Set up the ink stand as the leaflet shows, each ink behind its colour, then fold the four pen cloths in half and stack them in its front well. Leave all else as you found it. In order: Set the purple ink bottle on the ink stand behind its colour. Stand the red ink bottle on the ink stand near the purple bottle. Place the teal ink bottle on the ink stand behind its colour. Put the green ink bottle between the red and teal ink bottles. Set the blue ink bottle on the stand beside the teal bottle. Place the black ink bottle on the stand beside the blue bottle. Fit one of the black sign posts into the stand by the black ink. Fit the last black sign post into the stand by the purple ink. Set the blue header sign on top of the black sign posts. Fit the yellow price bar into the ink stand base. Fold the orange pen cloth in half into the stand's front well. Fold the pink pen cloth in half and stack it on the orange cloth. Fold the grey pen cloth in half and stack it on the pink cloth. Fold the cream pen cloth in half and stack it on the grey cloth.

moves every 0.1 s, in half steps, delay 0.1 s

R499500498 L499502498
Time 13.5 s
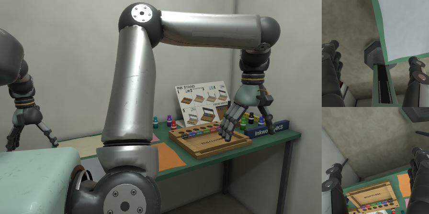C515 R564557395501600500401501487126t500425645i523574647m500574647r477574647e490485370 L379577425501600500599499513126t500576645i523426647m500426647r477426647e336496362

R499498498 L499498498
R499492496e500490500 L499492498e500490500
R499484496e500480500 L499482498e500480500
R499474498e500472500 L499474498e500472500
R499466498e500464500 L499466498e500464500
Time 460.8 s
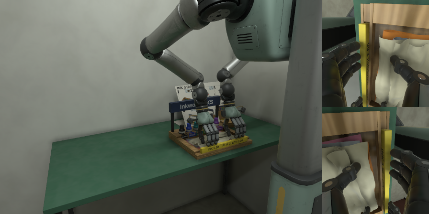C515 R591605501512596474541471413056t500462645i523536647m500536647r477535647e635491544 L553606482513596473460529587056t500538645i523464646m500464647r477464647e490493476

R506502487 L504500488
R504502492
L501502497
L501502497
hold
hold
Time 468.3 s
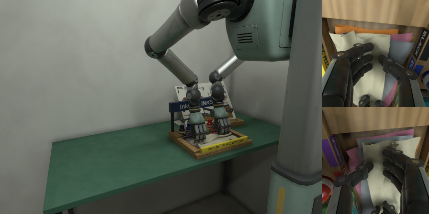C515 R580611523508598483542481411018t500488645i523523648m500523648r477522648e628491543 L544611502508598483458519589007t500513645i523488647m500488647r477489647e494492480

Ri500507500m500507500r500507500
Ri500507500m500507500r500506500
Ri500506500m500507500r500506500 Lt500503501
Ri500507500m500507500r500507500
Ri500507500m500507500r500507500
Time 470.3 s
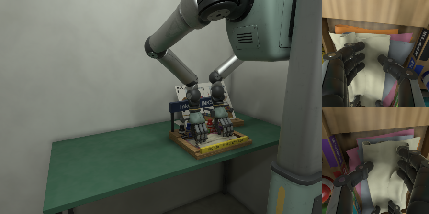C515 R580611523508598483542481411045t500488645i523550647m500550647r477551647e628491543 L544611502508598483458519589024t500513645i523471649m500472649r477471649e494492480

Li500493500m500494500r500493500
Li500493500m500494500r500493500
Li500493500m500494500r500493500
Li500494500m500494500r500493500
Li500494499m500494499r500494499
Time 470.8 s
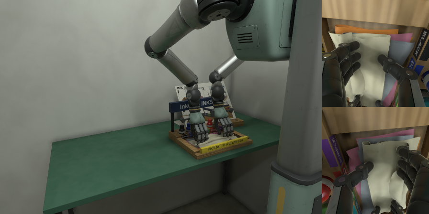C515 R580611523508598483542481411045t500488645i523550647m500550647r477551646e628491543 L544611502508598483458519589032t500513645i523462649m500463649r477462649e494492480

Li500494499m500494499r500494499
Li500495499m500494499r500494499
Li500494499m500494499r500494499
Li500494499m500494499r500494499
Li500494499m500494499r500495499
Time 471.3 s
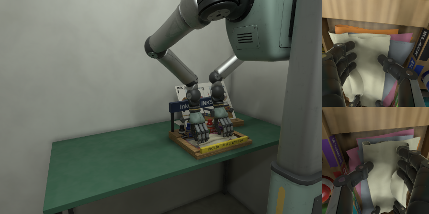C515 R580611523508598483542481411045t500488645i523550647m500550647r477551646e628491543 L544611502508598483458519589040t500513645i523454648m500455648r477453648e494492480

Lm500495499
hold
hold
R501506497503500501500 L501504497502500499500
L501504497503500501500
R503504497503500503500 L501504497505500502500
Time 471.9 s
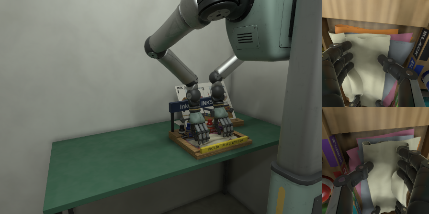C515 R580611523508598484542482411045t500488645i523550647m500550647r477551646e628491543 L544611502508598484458518589046t500513645i523449647m500450647r477449647e494492479

R503504497505500502500 L501506497505500502500
hold
R501504497503500501500 L499504498502500499500
Rt500497501
hold
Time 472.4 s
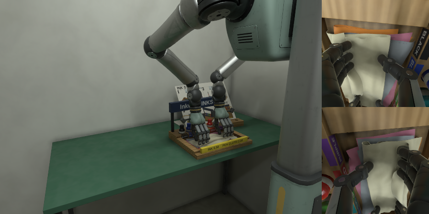C515 R580611523506599487543486411045t500487645i523550647m500550647r477551646e630491543 L544611502507599487458515589046t500513645i523449647m500449647r477449647e493492479

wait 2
Li500494500m500495500r500494500
Li500497501m500497501r500497501
Li500497501r500497501
Li500497501m500498501r500498501
Li500496500m500497500r500497500
Li500496500m500496500r500496500
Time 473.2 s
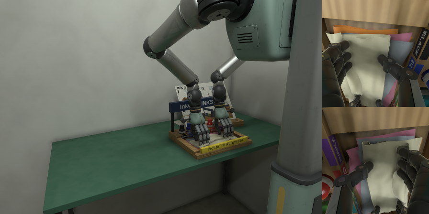C515 R580611523506599487543486411045t500487645i523550647m500550647r477551646e630491543 L544611502507599487458515589050t500513645i523444648m500445648r477445648e493492479

Li500496500m500496500r500496500
hold
Li500497500m500497500r500497500
Li500497500m500497500r500497500
Li500497500m500497500r500497500
Li500497500m500497500r500497500
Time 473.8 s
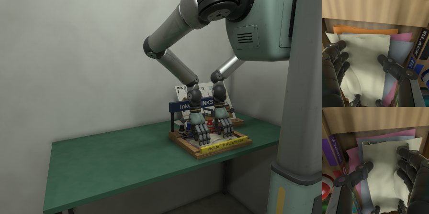C515 R580611523506599487543486411045t500487645i523550647m500550647r477551646e630491543 L544611502507599487458515589055t500513645i523439648m500440648r477440648e493492479

Li500497500m500497500r500497500
Li500497500m500497500r500497500
Li500496500m500497500r500497500
Ri500506500m500505500r500505500 Lm500497500r500497500
Ri500503501m500503501r500502501 Li500496499m500497500r500497500
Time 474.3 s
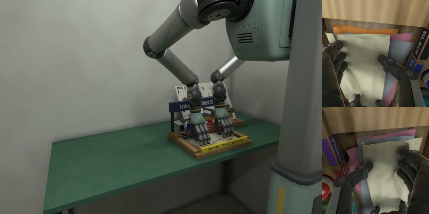C515 R580611523506599487543486411045t500487645i523550647m500550647r477551646e630491543 L544611502507599487458515589060t500513645i523433648m500436648r477435648e493492479

Ri500505500m500504500r500504500 Li500496499m500497500r500496500
Ri500504500m500504500r500503500 Li500496499m500497499r500496499
Ri500505500m500504500r500504500 Lm500496499r500496499
Li500497499r500496499
Ri500503500m500503500r500503500 Lt500502501i500497499
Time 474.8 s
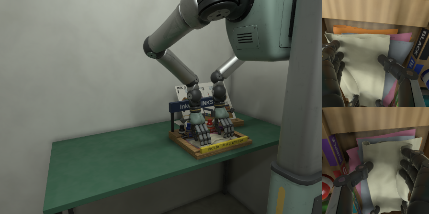C515 R580611523506599487543486411051t500487645i523557647m500556647r477556647e630491543 L544611502507599487458515589064t500513645i523428647m500431647r477430647e493492479

Ri500503500m500503500r500503500 Li500497499m500498500r500497499
Ri500503500m500503500 Lm500498500r500497499
Ri500503500m500503500r500502500 Li500498500m500498500r500497499
Ri500503500m500503500r500502500 Lm500497500
Ri500503500m500503500r500502500 Lm500497499
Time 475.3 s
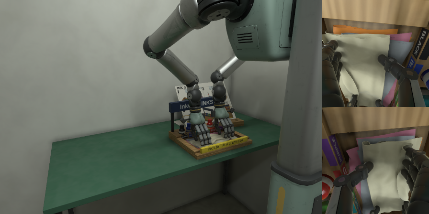C515 R580611523506599487543486411055t500487645i523561647m500560647r477560647e630491543 L544611502507599487458515589068t500513645i523425646m500427647r477425646e493492479

Ri500503500m500503500r500502500
Ri500503500m500503500r500502500
Ri500503500m500503500r500502500
Ri500503500m500503500r500502500
Ri500503500m500503500r500502500
Ri500504499m500503500r500502500
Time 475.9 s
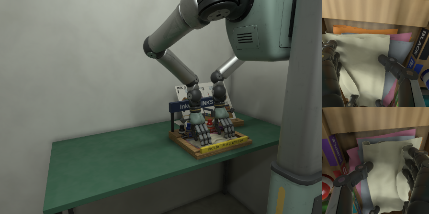C515 R580611523506599487543486411061t500487645i523568647m500566647r477563647e630491543 L544611502507599487458515589072t500514645i523424646m500424646r477424646e493492479

Ri500504499m500503500r500502500
Ri500504499m500503499r500502500
Rm500504499r500502500
R502502499i500503499r500502500
R502496499i500503500r500502500
R501490497m500502500r500503500
R501484497i500503500m500502500
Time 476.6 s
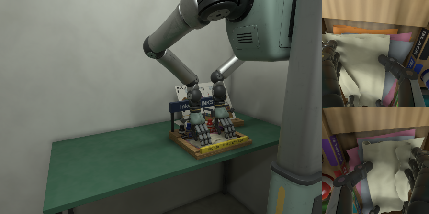C515 R580610523506599487543486411068t500486646i523574646m500572646r477567647e630490543 L544611502507599487458515589072t500514645i523424646m500424646r477424646e493492479

R500480500i500503499m500503500r500503500
R500480500m500503499r500503499
R501486497m500504499r500503499
Rm500503499r500504499
R499500498r500502500
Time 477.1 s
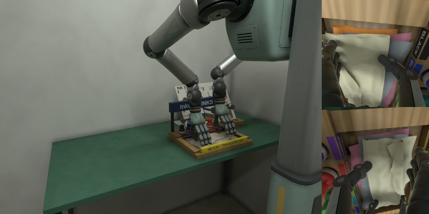C515 R580605523506599487543486411074t500485646i523578645m500576646r477571646e631487545 L544611502507599487458515589072t500514645i523424646m500424646r477424646e493492479

Rr500502500 L499502498
Rr500502500
R502502499r500503499
Rr500504499
L502502499
Rt500498499i500495501m500496501r500497501
R501500497t500495499i500492502m500492502r500492502
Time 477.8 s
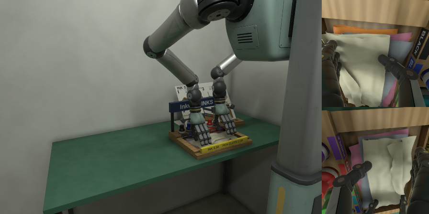C515 R580605523506599487543486411076t500484646i523578645m500578645r477579645e631487545 L544611502507599487458515589072t500514645i523424646m500424646r477424646e493492479

R501498496i500489502m500489502r500489502
R501496496503500501500i500489500m500489500r500488500
R500496494i500489500m500489500r500489500
R500496494504500501500i500489499m500490499r500490499
R500494494505500502500i500490500m500489500r500490500
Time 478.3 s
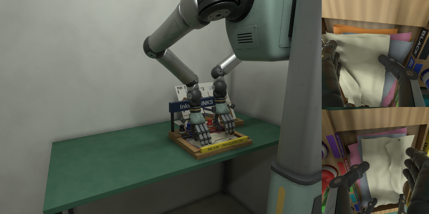C515 R580604522506599488543487410065t500479645i523562647m500562647r477562647e632487545 L544611502507599487458515589072t500514645i523424646m500424646r477424646e493492479

R500494494i500489500m500489500r500489500
R501498496i500489500m500489500r500489500
R501500496i500488500m500488500r500488500
Ri500488500m500488500r500488500
Ri500488500m500488500r500488500
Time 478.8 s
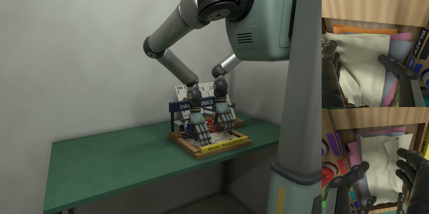C515 R580603521505599490543489410049t500479645i523546647m500546647r477546647e632486545 L544611502507599487458515589072t500514645i523424646m500424646r477424646e493492479

Ri500488500m500488500r500488500
Ri500488500m500488500r500488500
Ri500488500m500488500r500488500
Ri500488500m500488500r500488500
Ri500488500m500488500r500488500
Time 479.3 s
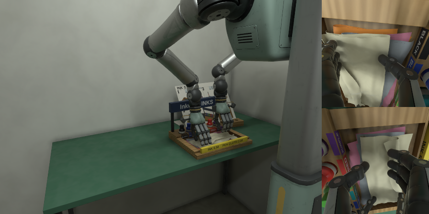C515 R580603521505599490543489410032t500479645i523529647m500529647r477529647e632486545 L544611502507599487458515589072t500514645i523424646m500424646r477424646e493492479

Rt500504499i500499500m500499500r500499500
Rt500500499i500499500m500499500r500499500
Ri500498500m500498500r500498500
Rt500502499i500497499m500497499r500497499
Rt500508498i500495499m500494499r500494499
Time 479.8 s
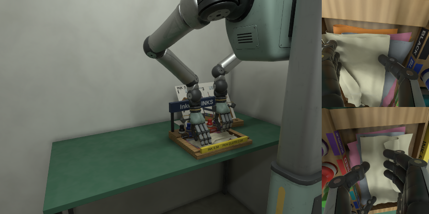C515 R580603521505599490543489410025t500480644i523522647m500522647r477523647e632486545 L544611502507599487458515589072t500514645i523424646m500424646r477424646e493492479

Rt500499501i500498500m500498500r500498500
Rt500502500i500498500m500498500r500498500
Rt500495501
hold
R504498499502500499500t500493500i500503500m500503500r500503500 L501500497503500501500
R508492499503500501500t500491500i500507500m500507500r500507500 L501496497508500504500
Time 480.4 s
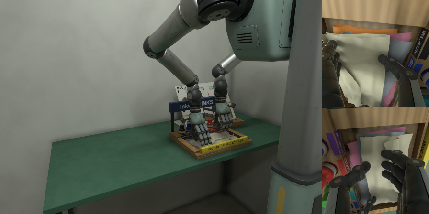C515 R580603521505599490543489410021t500481645i523519646m500519646r477519646e632486545 L544611502507599487458515589072t500514645i523424646m500424646r477424646e493492479

R515486499503502501500t500489500i500510500m500510500r500510500 L499494498508500504500
R520480497503502501500t500488500i500512500m500512500r500512500 L501492497508500504500
R526474497505500502500t500488500i500512500m500512500r500512500 L502492499508500506500
R529468498505500502500t500487500i500512500m500512500r500512500 L501494497508500506500
R533466499505500502500t500487500i500512500m500512500r500512500 L501494497510500505500
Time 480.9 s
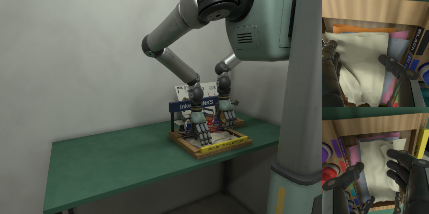C515 R584598521503600493542492410046t500468645i523531646m500531646r477531646e637483547 L544609502503600494457507590073t500515645i523424646m500424646r477424646e491491478

R531470497505500502500t500487500i500513500m500513500r500512500 L501494497510500503500
R518484498t500487500i500513500m500513500r500513500 L501496497
R506496498t500487500i500513500m500513500r500513500
Rt500487500i500512500m500512500r500512500
Rt500487500i500512500m500512500r500512500
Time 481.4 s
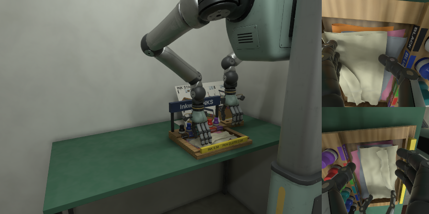C515 R590592521502600496542496409081t500451645i523549647m500549647r477549647e644479548 L544608502501600500457501590073t500515646i523424646m500424646r477424646e490490478

Rt500486500i500512500m500512500r500512500
Rt500487500i500512500m500512500r500512500
Rt500489500i500511500m500511500r500511500
Rt500489500i500511500m500511500r500511500
Ri500507500m500507500r500507500
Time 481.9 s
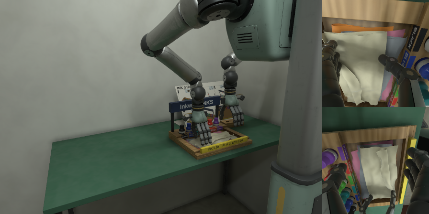C515 R590592521502600496542496409117t500433645i523567647m500567647r477567647e644479548 L544608502501600499457501590073t500515646i523424646m500424646r477424646e490490478

Rt500494500
hold
hold
R504500499 L504502501
R509500501 L507502502
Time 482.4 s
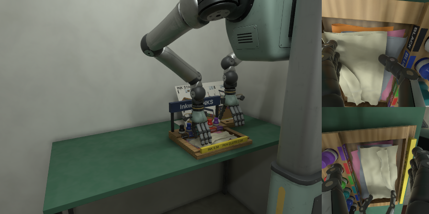C515 R590592521502600496542496410126t500424645i523574647m500574647r477574647e644479548 L544608502501600499457501590073t500515646i523424646m500424646r477424646e490490478

R514502503 L510500505
R516502503503500501500 L513500506
R518500502 L515502507
R518498504 L518502508
R519500506 L518500508503500501500
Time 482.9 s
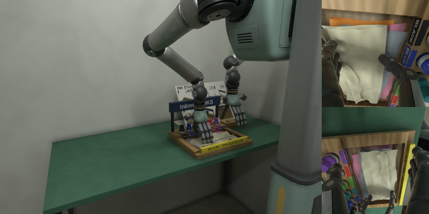C515 R594592522501600497542497409126t500424645i523574647m500574647r477574647e648478548 L547608504501600499457501590073t500515646i523424646m500424646r477424646e493491479

R518500504 L516500509
R520500503503500501500 L516502509
R518500504 L515502507
R518500504 L517502507
R518500504 L518500508
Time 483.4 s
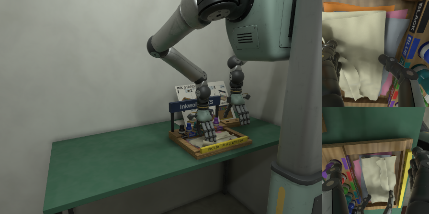C515 R599591524501600498542498409126t500424645i523574647m500574647r477574647e654477548 L552608507501600500457500590073t500515646i523424646m500424646r477424646e497492482

R520500503 L516500509501500502500
R521500505503500501500 L516500509
R518500504 L516502509
R517500505 L513502508
R514500503 L513500506
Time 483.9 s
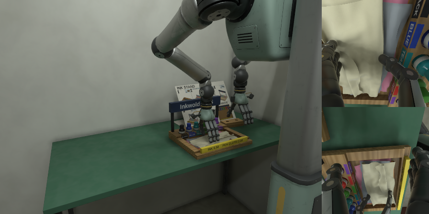C515 R604591526500600499543499410126t500424645i523574647m500574647r477574647e660476548 L556608510500600500457500590073t500515646i523424646m500424646r477424646e502493484

R511500502 L510500503
R508500499 L507502502
R504500499 L504502501
R502502499
hold
